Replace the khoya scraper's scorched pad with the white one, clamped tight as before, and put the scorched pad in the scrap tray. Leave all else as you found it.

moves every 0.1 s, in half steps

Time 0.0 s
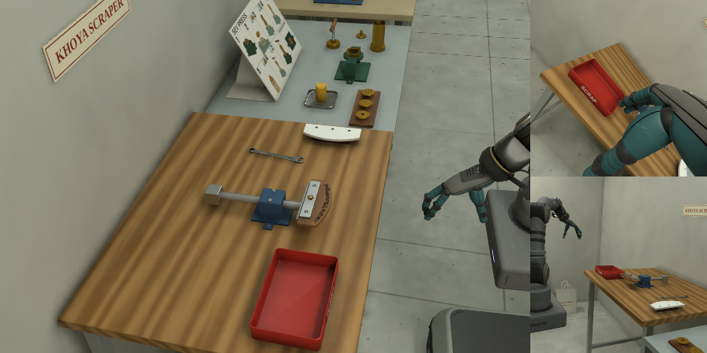C539 R577687448500600500402500518081t513490603i518589604m503590605e651654508

R499500503
Rm500499500
Ri498500500m500484499
Ri496500500m500463488
Ri496500500m501453468
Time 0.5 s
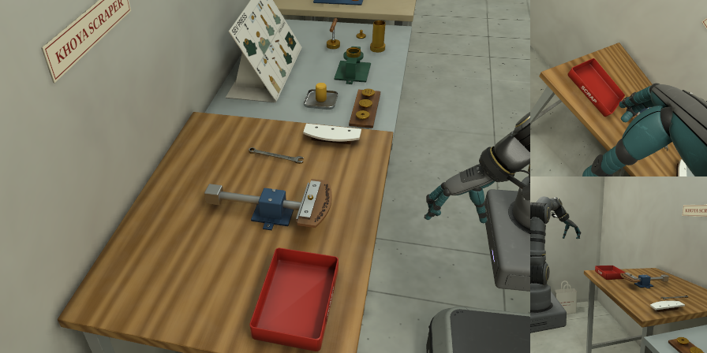C539 R577687448500600500402500518073t513490603i515589604m503561599e651654508

Ri497500500m502465463
Rm501485474
hold
Rm500499495
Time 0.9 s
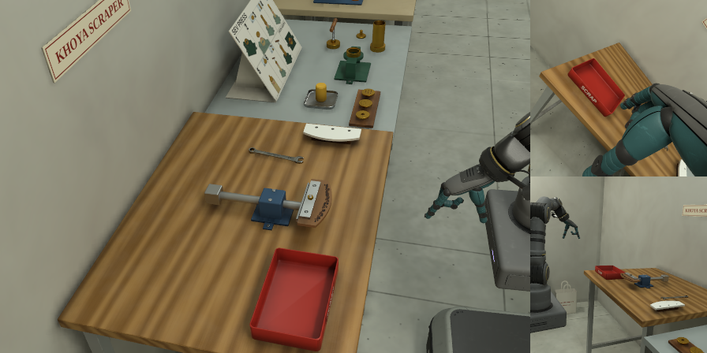C539 R577687448500600500402500518061t513490603i513589604m505537566e651654508

Rm500500496
B503503499
B509512495
B519524491
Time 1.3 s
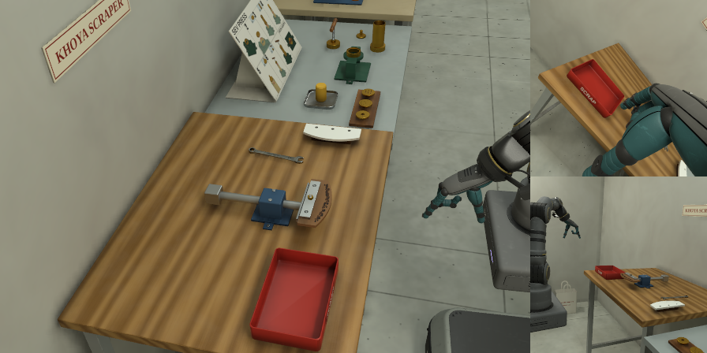C539 R575687447500600500402500518061t513489603i513589604m505537563e649654506

B528536486
B535545483
B538549481
B539550481
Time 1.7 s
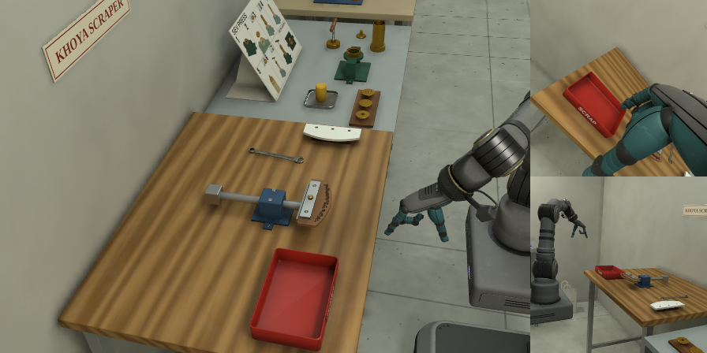C539 R554687436500600500403500523061t513489603i513589604m505537563e633654494

B537547482
B532541484
B525532488
B516520492
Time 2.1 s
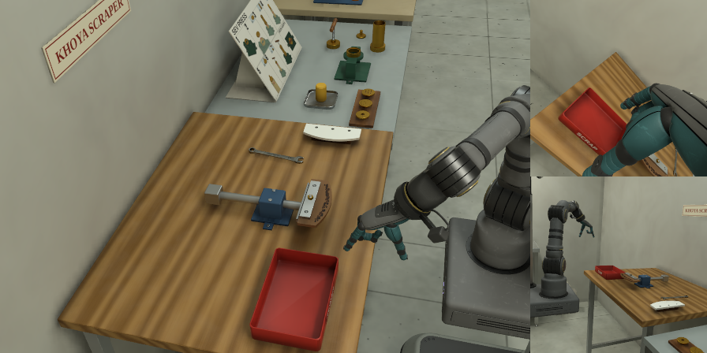C539 R536687428500600500404500527061t513489603i513589604m505537563e616654481

hold
hold
hold
hold
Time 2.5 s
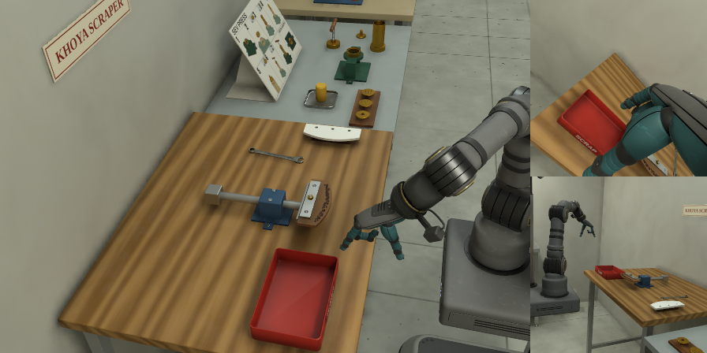C539 R535687428500600500404500527061t513489603i513589604m505537563e614654480

hold
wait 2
R499498503
Re499508498
Re498520497
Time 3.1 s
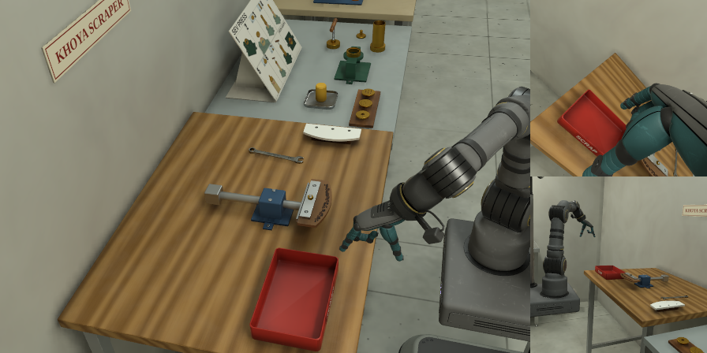C539 R535687428500600500404500527061t513489603i513589604m505537563e614654480

Re495530496
Re494534494
Re494532494
R499500503
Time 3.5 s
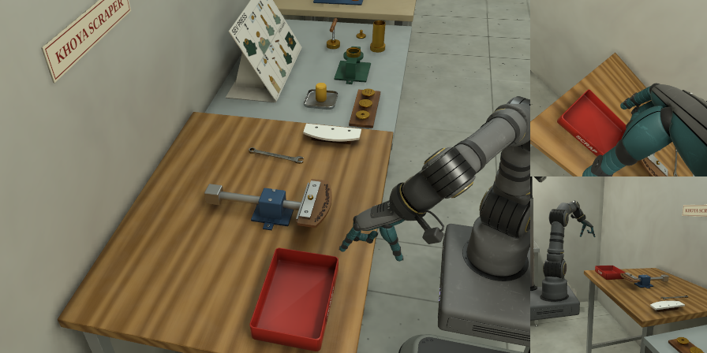C539 R535687428500600500404500527061t513489603i513589604m505537563e613659479

hold
R499500503
hold
hold
R493512532500506500500t500505501i500495501
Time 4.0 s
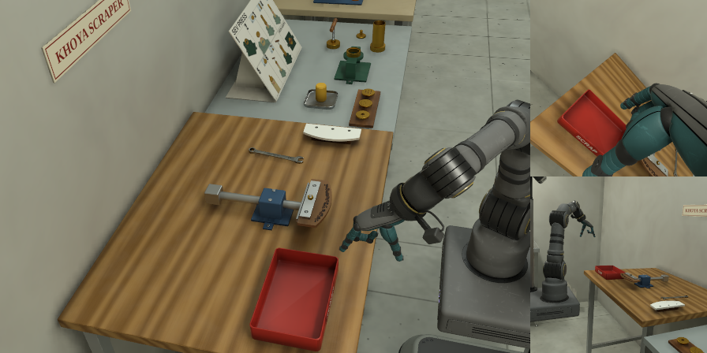C539 R535687428500600500404500527061t513489603i513589604m505537563e613660479

R484524566500514500500t500509500i500490499
R476538603500526500500t500511495i500488493
R472544621500534500500t500513489i500487487
R471550631500546500500t500512488i500490489
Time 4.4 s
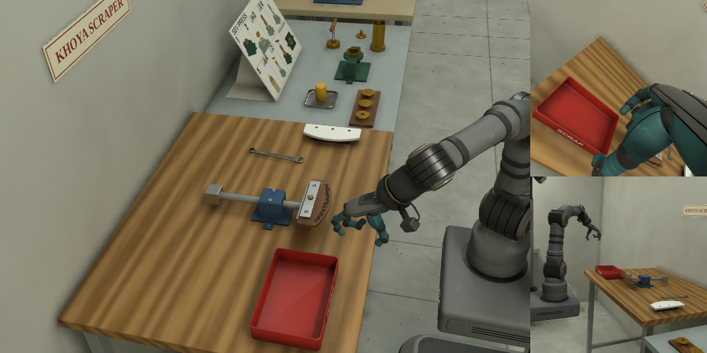C539 R532694444500600500409500542036t513505597i513571595m505537563e617659484

R471550636500554500500t500511491i500490494
R471550636500562500500t501511495i501490498
R470550634500568500500t501509498i501490499
R470552634500572500500t501504500i501495500
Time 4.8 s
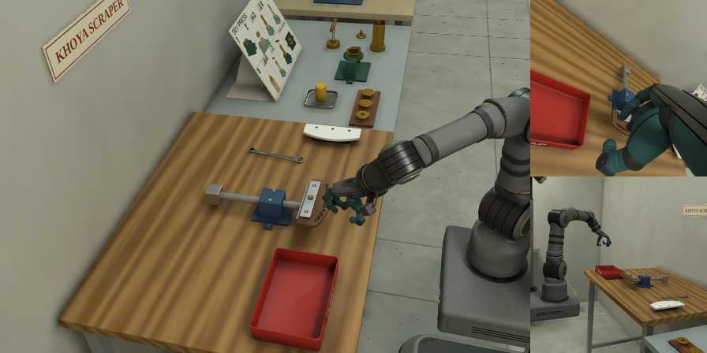C539 R527703468500600500431500572018t514517590i514559592m505537563e617659487

R470552634500574500500t500501500i501496500
R470552634502576499500i500498500
R470552634502576499500t500501500
R467552633502574499500t501504500
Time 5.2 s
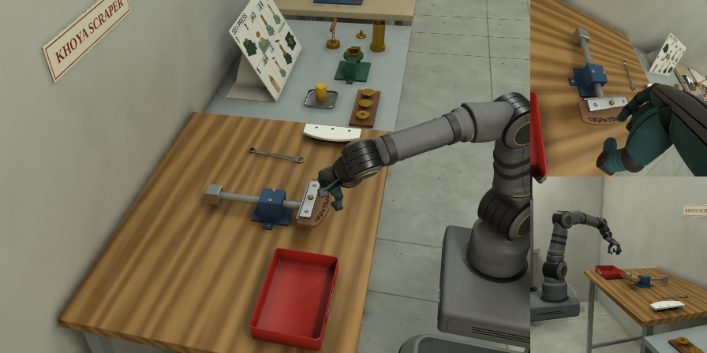C539 R522712491500600500470500595016t514518591i514557592m505537563e610660484

R470552634500572500500t500503500
R470550634500568500500t500503499i501496499m500500499
R472552633501564502500t500501500i500499500
R471554629501556502500t500502499i500498499
